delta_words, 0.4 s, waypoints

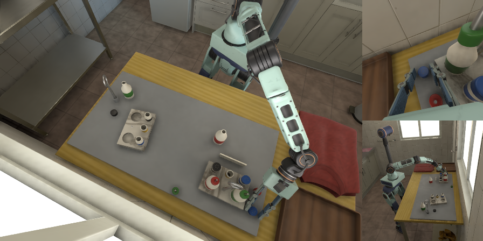R 311 766 -24, -42 67 -61, -83 0 56, 44. Base. Camera 803, 2 90 43, 100 -2 0

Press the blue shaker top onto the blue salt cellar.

R right 0 close 23 B500500500
